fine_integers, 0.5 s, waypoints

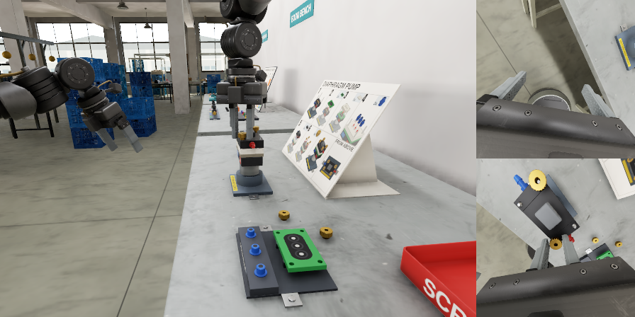R 552 -142 154, 0 0 -100, 21 -98 0, 26. L 427 157 111, 40 -11 -91, -3 -99 11, 110. Base. Camera -7 -512 298, 79 54 -29, 56 -83 -2
55209,-14168,15408,31219,3270,-5,2636,42650,15746,11134,29589,-41,6266,11000,0,0,0

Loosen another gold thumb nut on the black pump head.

55268,-14236,15411,31180,-3936,-24,0,42645,15736,11123,29589,-41,6263,11000,-26,-1,0
